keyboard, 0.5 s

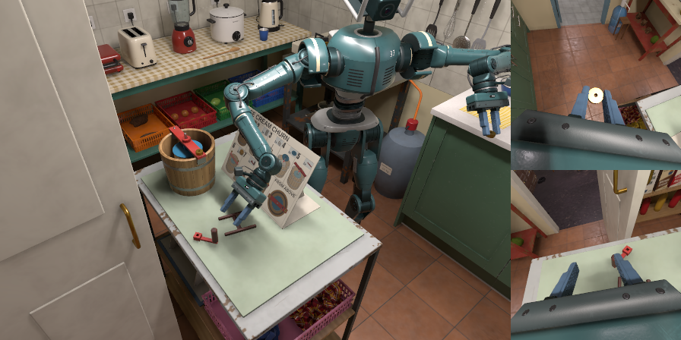R -83 856 792, -61 64 -46, -60 1 80, 65. L 746 642 953, 9 72 -69, -99 0 -14, 25. Base. Camera 1835, 0 64 77, 100 0 0

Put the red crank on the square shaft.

R> a43 f33 s9 e9 L> x25
